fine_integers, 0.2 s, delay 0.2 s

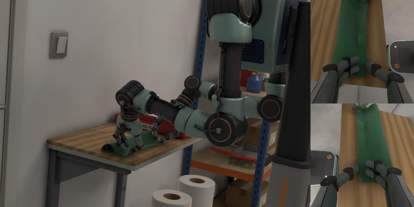R 414 -96 889, 23 57 -79, 96 0 28, 14, tips 0 -16 145, 12 14 146, -12 15 147. L 410 121 889, 25 -47 -85, -96 -1 -28, 13, tips 0 16 145, 12 -14 146, -12 -14 146. Base. Camera -463 1532 1355, 48 -86 -18, -86 -50 11
41446,-9649,88925,-18685,-20472,-8880,1354,0,-1613,14531,1152,1448,14641,-1151,1454,14682,41014,12106,88949,19716,-21011,8021,1341,0,1611,14529,1151,-1442,14643,-1152,-1438,14638,0,0,0

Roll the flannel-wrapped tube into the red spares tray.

39320,-9659,89050,-18683,-20472,-8888,3054,0,-2817,14530,1152,2661,14657,-1152,2713,14680,39743,12036,88975,19715,-21011,8027,1797,0,1785,14535,1152,-1742,14652,-1151,-1728,14637,4,0,0
